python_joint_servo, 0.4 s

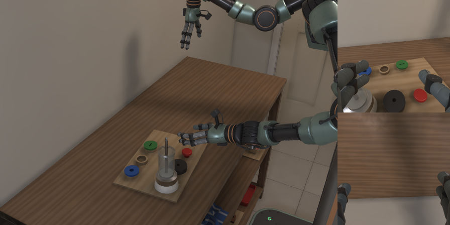R joints 49 -18 65 -13 -115 -82, 615 -86 307, 0 0 -100, 0 100 0, 126, tips 0 -75 146, 12 74 147, -12 74 147. L joints -48 46 113 87 17 37, 395 387 183, 94 -7 -34, -11 -99 -11, 75, tips 0 47 146, 12 -45 147, -12 -45 147. Torso joints 927. Base. Camera -33 1335 928, 40 -74 -54, -88 -47 0
right.servo_j([0.847, -0.319, 1.139, -0.231, -2.001, -1.426])
right.gripper.move(0.126)
right.move_thumb(0.000, -0.075, 0.146)
right.move_index(0.012, 0.074, 0.147)
right.move_middle(-0.012, 0.074, 0.147)
left.servo_j([-0.846, 0.811, 1.964, 1.520, 0.304, 0.638])
left.gripper.move(0.075)
left.move_thumb(0.000, 0.047, 0.146)
left.move_index(0.012, -0.045, 0.147)
left.move_middle(-0.012, -0.045, 0.147)
torso.move(0.927)
base.move(0.000, 0.000, 0.000)

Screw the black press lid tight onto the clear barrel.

right.servo_j([0.846, -0.319, 1.139, -0.231, -2.001, -1.426])
left.servo_j([-0.705, 0.830, 1.890, 1.445, -0.049, 0.636])
left.gripper.move(0.076)
left.move_index(0.012, -0.046, 0.147)
left.move_middle(-0.012, -0.046, 0.147)
